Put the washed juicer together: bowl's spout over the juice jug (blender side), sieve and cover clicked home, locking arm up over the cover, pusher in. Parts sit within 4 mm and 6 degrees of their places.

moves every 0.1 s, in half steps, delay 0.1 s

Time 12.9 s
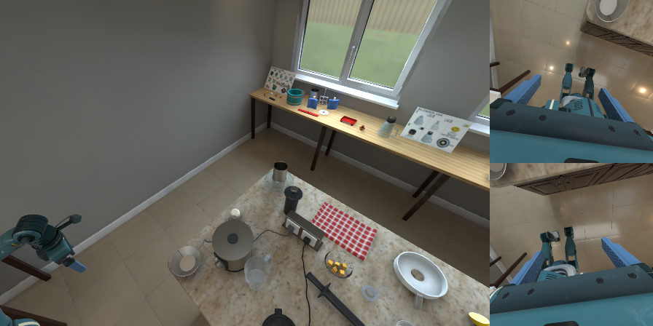C544 R412711258499600501576501435110e416681187 L344686324500600500576500435110e282667301

hold
R500496500 L500496500
R500486500e500486500 L500486500e500486500
R500474500e500472500 L500474500e498472500
R500462500e500460500 L500462500e498460500
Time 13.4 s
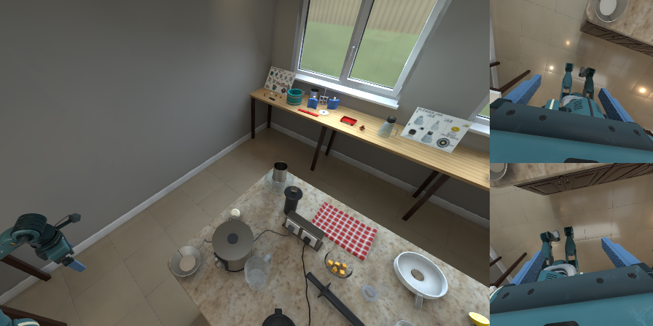C544 R413708258499600501576501435110e416678187 L344683324500600500576500435110e282664301

R500452500e498456502 L500452500e504458499
R500446500e498454502 L500446500e507454495
R500448500e498454502 L500450500e506454491
R500454500e500456500 L500454500e503454493
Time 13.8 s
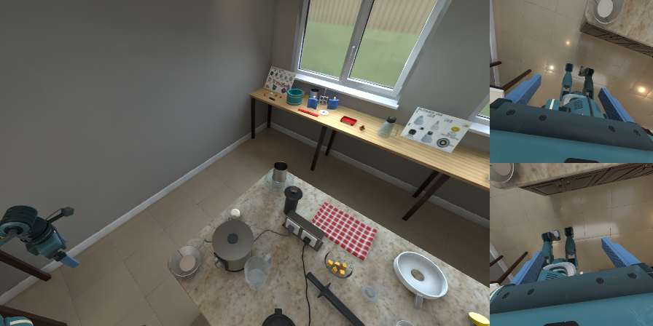C544 R412697258499600501576501435110e415669187 L344673324499600500576500435110e283655300

R500458500e500456500 L500456500e500456500
R500458500e502456500 L500458500e498456502
R500458500e500456500 L500458500e498458502
R500458500e500458500 L500458500e498458502
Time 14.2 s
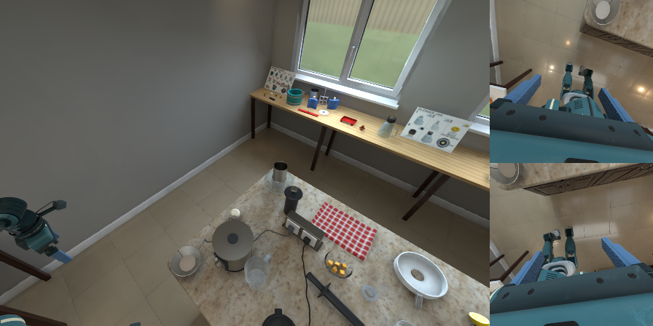C544 R412688258499600501576501435110e415660187 L344664324499600500576500435110e283646300

R500456500e500458500 L500456500e500456498
R500456500e500458500 L500456500e500456498
R500456500e500456500 L500456500e500456498
R500458500e500456500 L500458500e498458502
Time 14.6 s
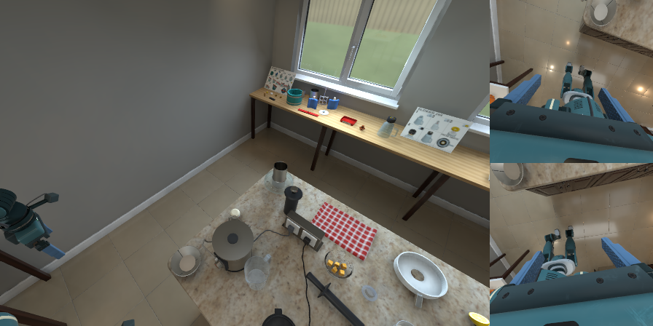C544 R412679258499600501576501435110e415651187 L344655324500600500576500435110e283637300

R500462500e502458498 L500462500e496460509
R500470500e503460495 L500470500e491460508
R500484500e503474495 L500484500e493472504
L500494500
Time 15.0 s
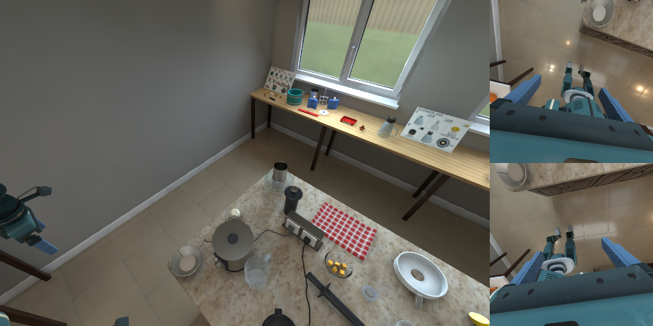C544 R412673258499600501576501435110e416643186 L344648324500600500576500435110e282629301

hold
hold
hold
hold
B501501501
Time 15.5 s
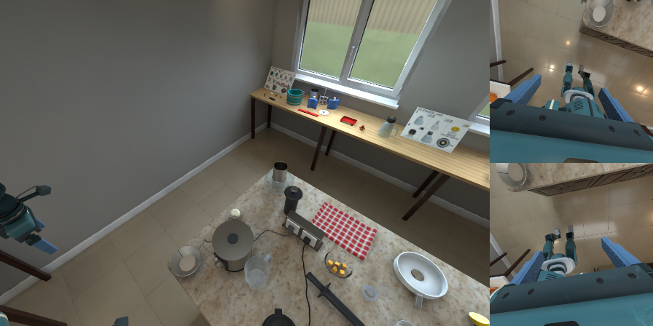C544 R412673258499600501576501435110e416643186 L344648324500600500576500435110e282629301

B504503504
B508507507
B513511512
B517515516
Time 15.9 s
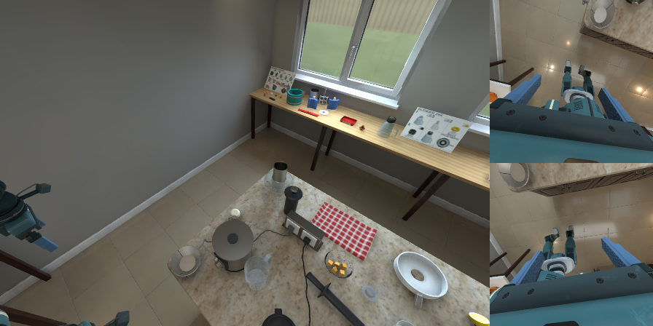C544 R412673263499600501577501436110e417643192 L342648328499600500577501436110e280629305

B521519520
B524523523
B528526527
B531529530
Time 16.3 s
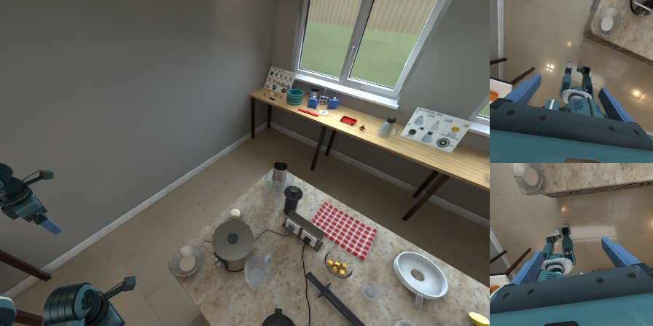C544 R408673283499600501581501442110e418643213 L334648343499600500581501442110e274629315

B535532533
B537534535
B539536538
B541538540
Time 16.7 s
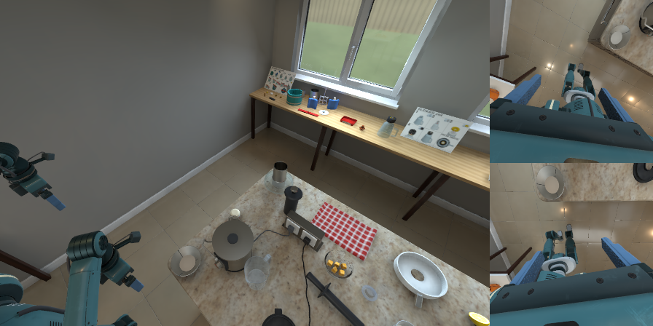C544 R401673313499600501587501450110e417643244 L321648366499600500587500450110e264629332

B543540541
B544541542
B544542543
B545542544
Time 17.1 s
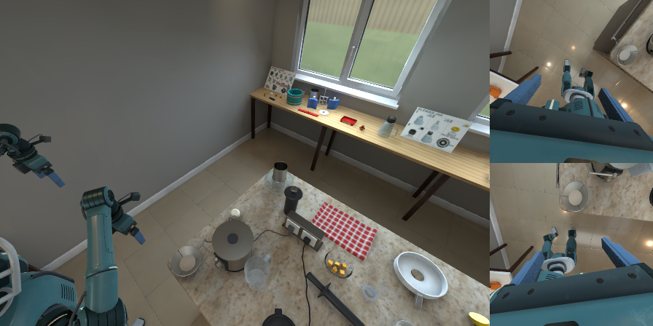C544 R388673348499600500592501461110e412643281 L302648391500600500592500461110e250629350

B545543544
B544542543
B543541542
B542539541
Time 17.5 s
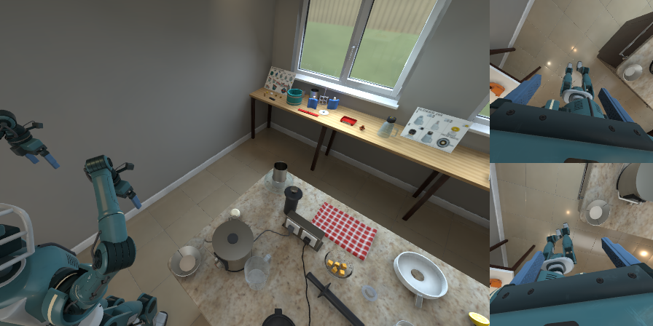C544 R369673382499600500596501473110e402643319 L279648413500600500596500473110e232629366

B541538539
B539536537
B536533534
B533530532
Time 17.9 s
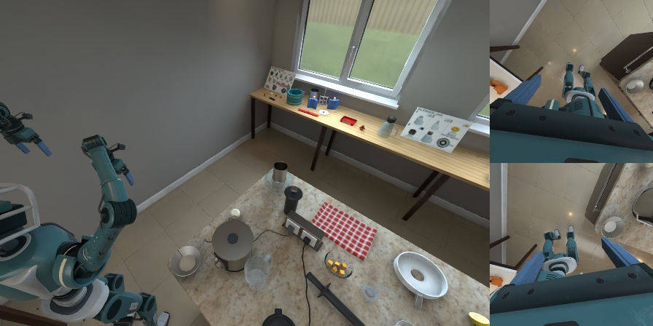C544 R352673407499600500598501482110e393643343 L260648429500600500598500482110e220629376

B530528529
B527525526
B524521522
B520518519
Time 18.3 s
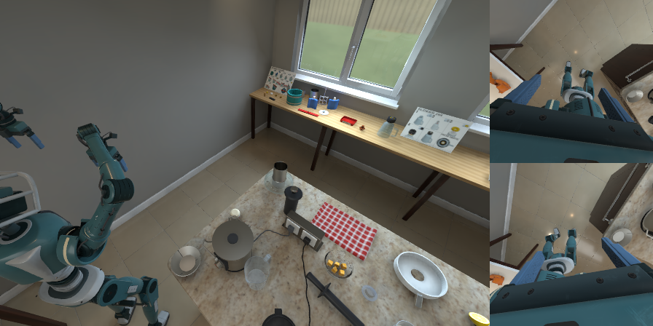C544 R335673428499600500600501491110e379643371 L240648441500600500600500491110e204629386

B515514515
B511510511
B507506506
hold
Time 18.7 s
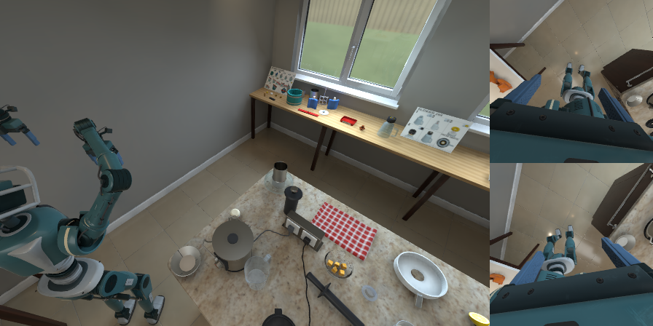C544 R328673435499600500600501495110e374643380 L233648445500600500600500495110e198629390

B503500499
B506499498
B511499496
B515499494
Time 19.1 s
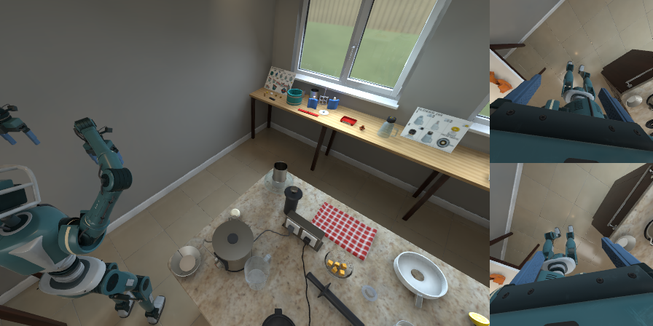C544 R329673436499600500600501494110e375643382 L234648447500600500600500494110e198629392

B520499492
B525499491
B529499489
B532498487
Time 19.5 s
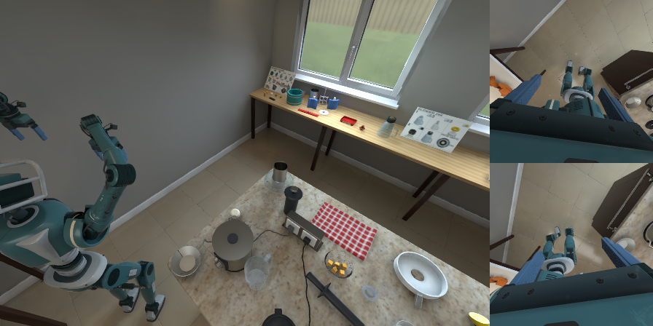C544 R332673445499600500600501491110e377643389 L238648458500600500600500491110e201629404

R500500502 B536498485
B540497484
B544497483
B548497482
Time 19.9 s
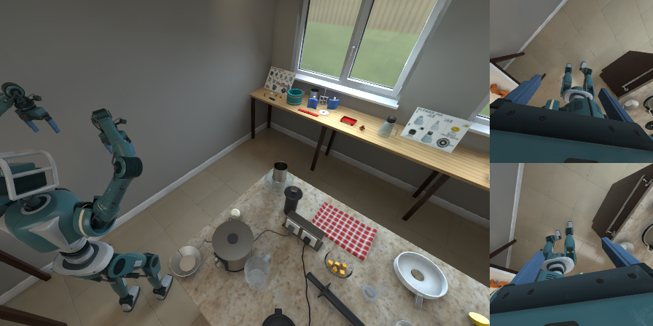C544 R338673458499600500599501487110e380643400 L245648476500600500599500487110e205629423

B551497480
B554496478
B557495477
B561495476
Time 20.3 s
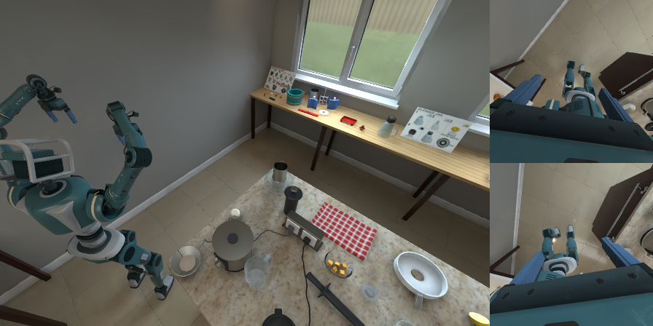C544 R348673476499600500598501481110e386643415 L255648499500600500598500481110e213629449

B563495475
B566495474
B568495473
B570495472
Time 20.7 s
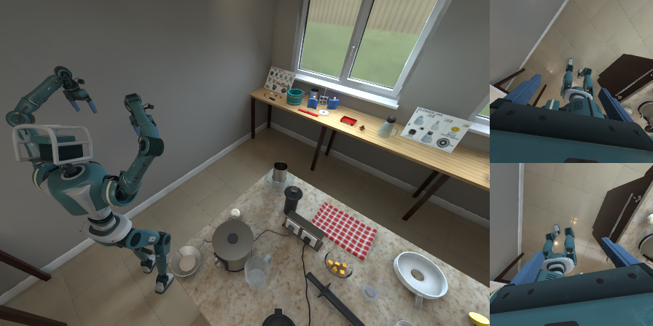C544 R361673497499600500596501473110e395643434 L270648527500600500596500473110e224629480

B572494471
B574494471
B575494470
B576494470
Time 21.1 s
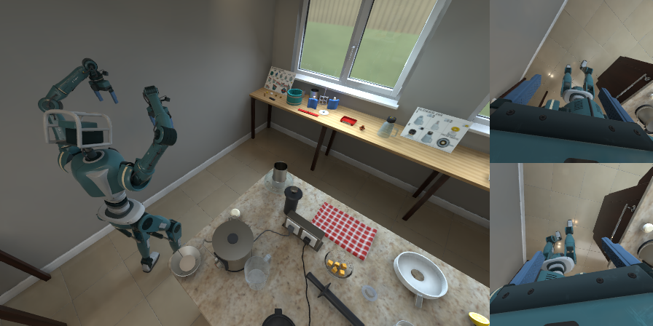C544 R378673519499600500594501465110e406643453 L290648557500600500594500465110e240629514

B578494469
B579494469
B579493468
B578493469
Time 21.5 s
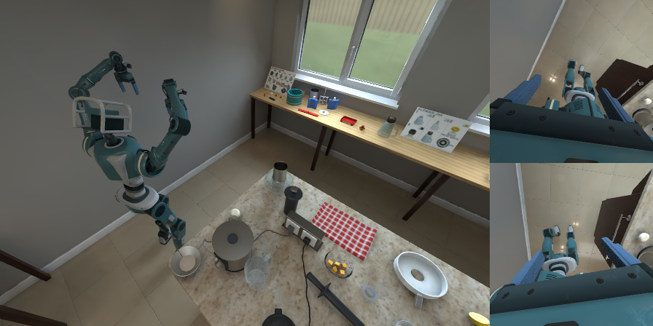C544 R397673541499600500590501457110e419643473 L314648587500600500590500457110e260629548

B578493469
B578494469
B578494469
B578494469
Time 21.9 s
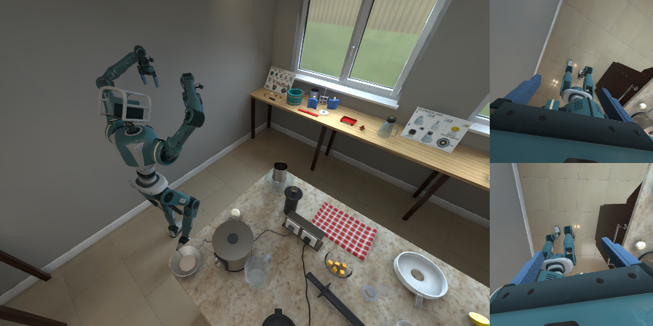C544 R419673561499600501586501449110e435643491 L340648614500600500586500449110e283629581

B576494470
B575494470
B573494471
B572494471
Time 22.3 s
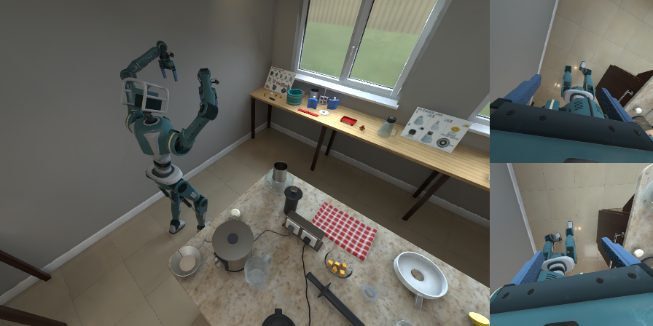C544 R441673578499600501581501442110e451643507 L367648638499600500581500442110e307629610

B570495472
B568495473
B565495474
B563495475
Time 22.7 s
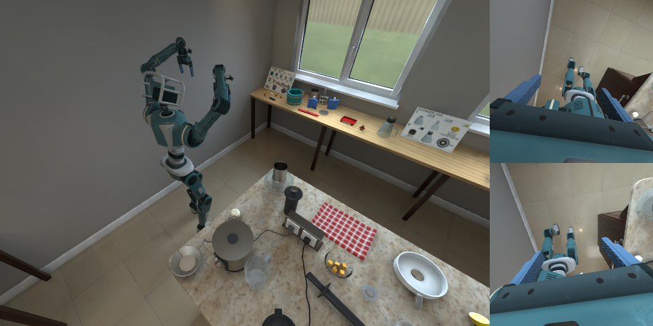C544 R463673592499600501576501435110e467643521 L394648658499600500576500435110e332629635

B560496476
B557496478
B554496479
B550496480
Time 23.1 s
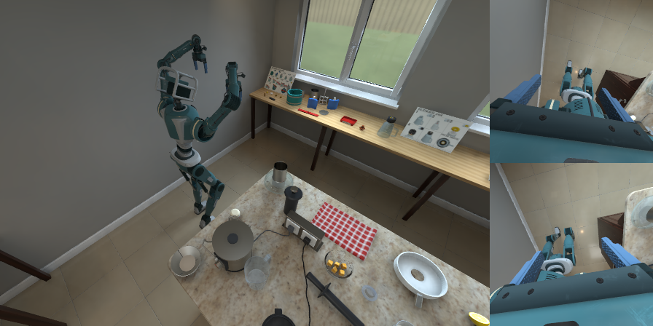C544 R482673603499600501572501431110e481643531 L417648673499600500572500431110e354629654

B546497481
B543497483
B540497485
B536498486
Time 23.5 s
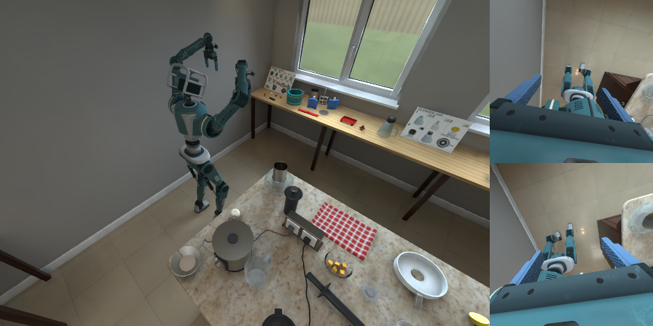C544 R497673610499600501568501427110e493643539 L436648683499600500568500427110e372629667

B531498487
B527498489
B523498491
B519499493
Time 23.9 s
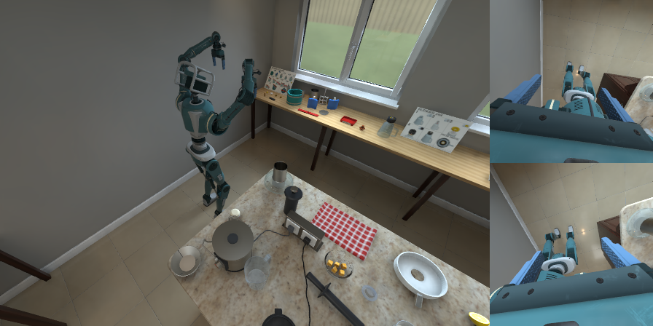C544 R507673614499600501566501425110e500643543 L448648689499600500566500425110e384629675

B514500494
B510500496
B506500498
B503500499
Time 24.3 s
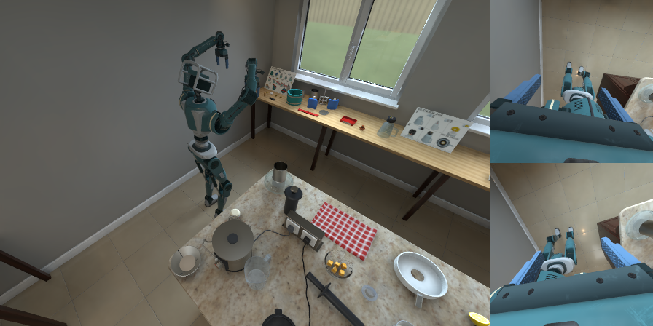C544 R511673616500600501565501424110e503643545 L453648692499600500565500424110e388629679

B503500497
B507500493
B512500490
B516501486
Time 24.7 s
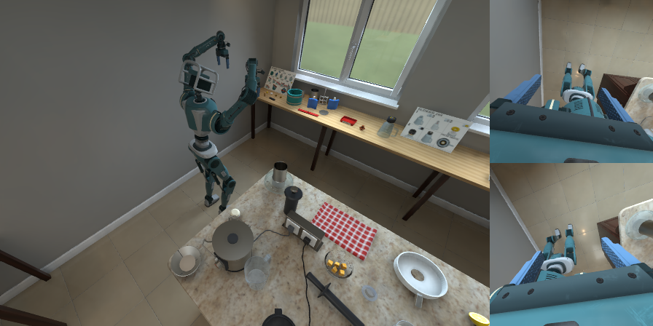C544 R513672615500600501564501423110e504643545 L456648692500600500564500423110e392629681

B520501483
B524501479
B528501476
B532502472
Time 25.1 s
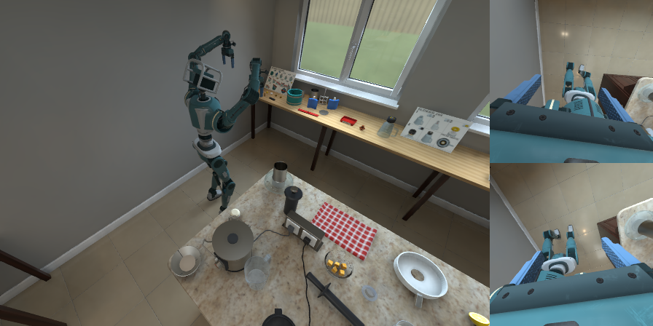C544 R520673616500600501559501419110e508643546 L469648696500600500559500419110e403629688

B536502468
B540501465
B544501462
B547501460
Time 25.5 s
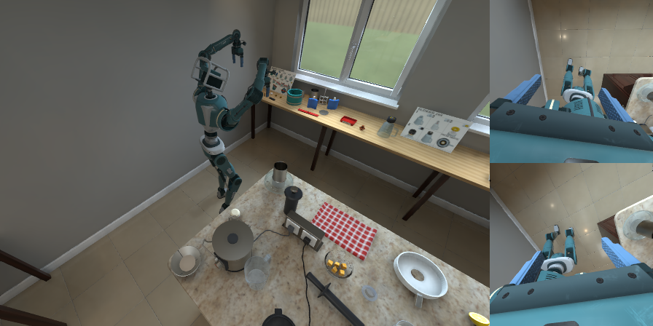C544 R534673616500600501551501414110e514643547 L490648701500600500551500414110e424629699

B550502456
B553501454
B557501451
B560501448
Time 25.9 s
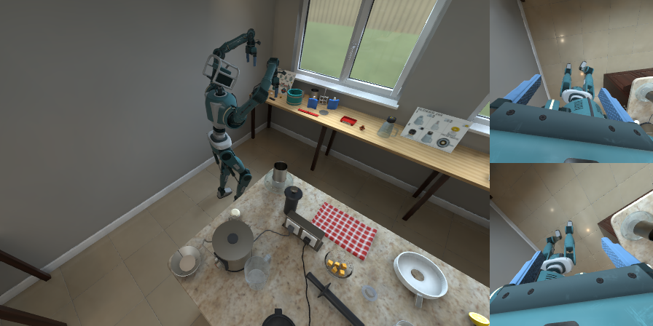C544 R552672613500600501539501408110e523643548 L520648703500600500539500408110e454629710

B562501446
B564501444
B567501442
B570501439
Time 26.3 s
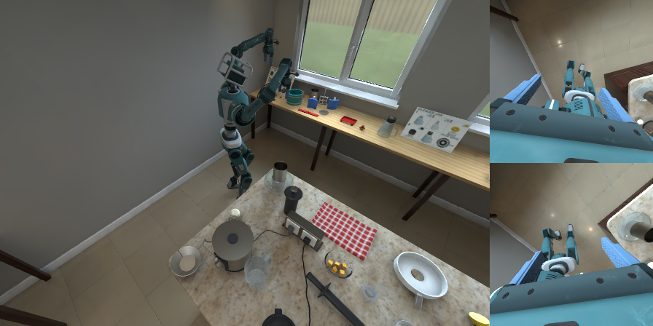C544 R573673607500600501523501403110e534643547 L556648701500600500523500403110e492629718

B572501438
B573500437
B574500435
B576500433
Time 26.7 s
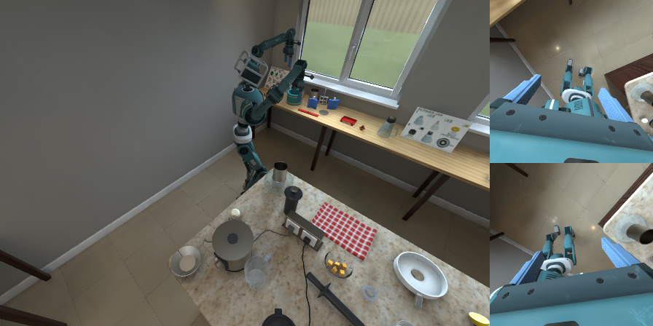C544 R595673596500600501505501400110e546643544 L596648691500600500505500400110e536629720

B577501433
B578501433
B578500432
B579500431
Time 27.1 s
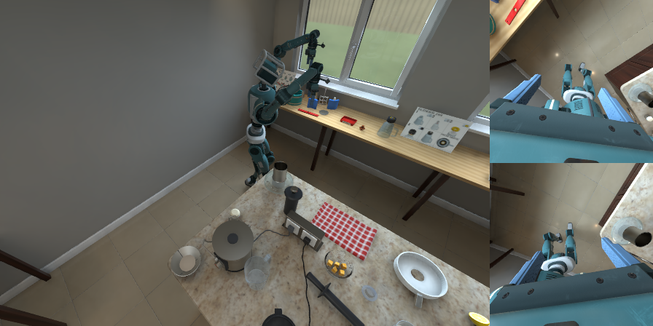C544 R616673580500600501486501401110e558643538 L636648673500600500486500401110e583629713

B579500431
B579500431
B579500431
B579500432
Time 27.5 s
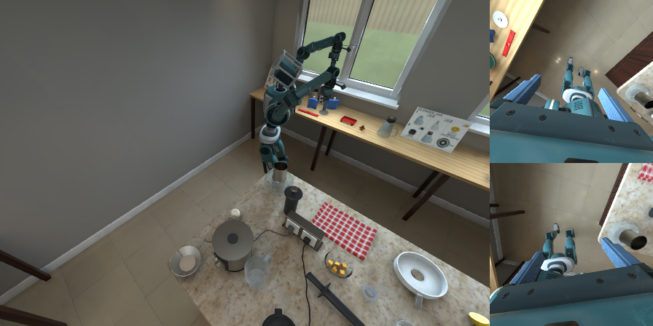C544 R634673559500600501466501406110e568643530 L672648647500600500466500406110e628629696

B578501432
B577501433
B575500434
B574500435
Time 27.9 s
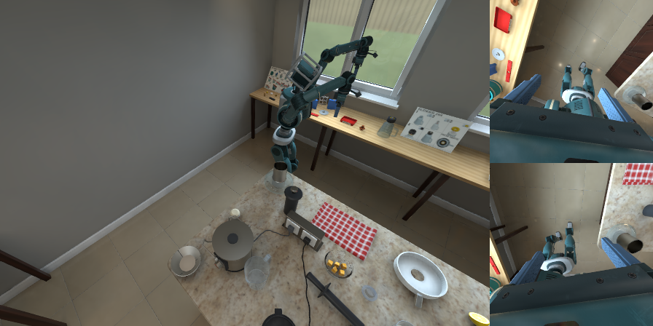C544 R647673536501600501448501414110e577643520 L701648615500600500448500414110e668629672

B573500436
B572501438
B569501440
B567501442
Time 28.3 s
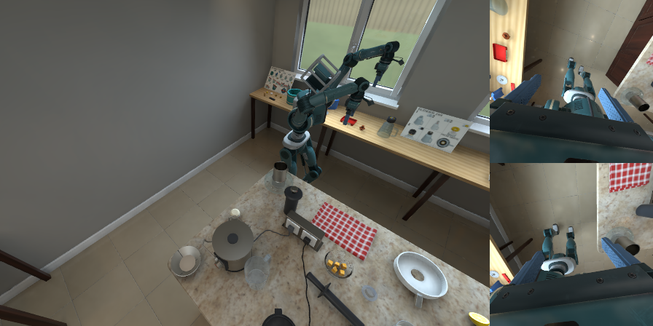C544 R655673512501600501434501425110e583643510 L722648580500600501434500425110e700629643

B564501444
B562501446
B559501448
B557501451
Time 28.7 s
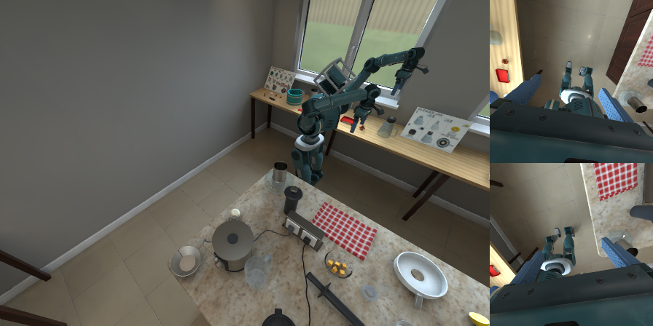C544 R658673491501600500423501437110e587643500 L735648548500600501423500437110e723629613

B553502454
B550502457
B546501460
B543501463
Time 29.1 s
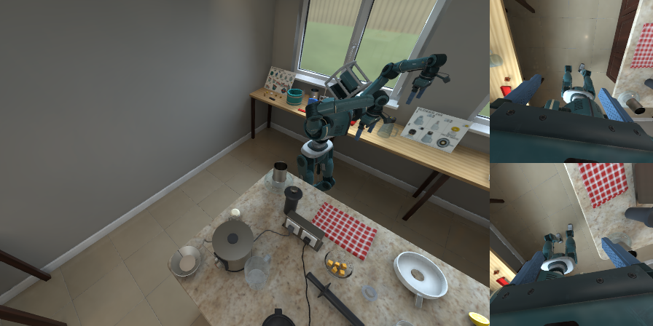C544 R659673474501600500415501447110e589643492 L742648520500600501415500447110e739629586

B539501465
B536502469
B532501472
B528501476
